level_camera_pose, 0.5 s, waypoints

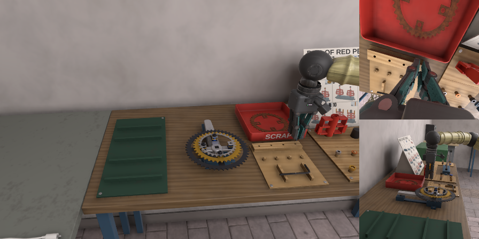R 384 495 679, 0 100 0, 100 0 8, 8. Camera 558, -1 55 84, 100 2 0
R596624420500600500600500508008

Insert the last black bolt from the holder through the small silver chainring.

R583611417500600500598500519000
